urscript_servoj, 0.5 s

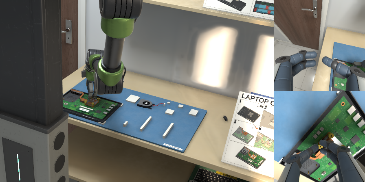R joints -37 16 72 8 -52 166, 499 113 898, -4 -4 -100, -67 -74 6, 2, tips 0 -11 145, 12 9 147, -12 8 146. L joints 42 -13 129 57 -96 58, 461 371 1118, 71 15 -68, 18 -98 -2, 12, tips 0 15 129, 12 -14 130, -12 -14 131. Torso joints 785. Base. Camera -996 -737 1854, 82 33 -47, 41 -91 7
servoj([-0.6522, 0.2707, 1.2619, 0.1438, -0.9051, 2.9048]) # right
rq_move(251) # right
set_thumb([0.000, -0.011, 0.145]) # right
set_index([0.012, 0.009, 0.147]) # right
set_middle([-0.012, 0.008, 0.146]) # right
servoj([0.7328, -0.2191, 2.2553, 0.9887, -1.6818, 1.0075]) # left
rq_move(230) # left
set_thumb([0.000, 0.015, 0.129]) # left
set_index([0.012, -0.014, 0.130]) # left
set_middle([-0.012, -0.014, 0.131]) # left
set_torso([0.785])
set_base([0.000, 0.000, 0.0000])

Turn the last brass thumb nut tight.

servoj([-0.6520, 0.2662, 1.2687, 0.1439, -0.9085, 2.9030]) # right
rq_move(235) # right
set_thumb([0.000, -0.013, 0.145]) # right
set_index([0.012, 0.013, 0.147]) # right
set_middle([-0.012, 0.013, 0.147]) # right
set_middle([-0.012, -0.014, 0.130]) # left
set_base([0.000, 0.000, 0.0002])
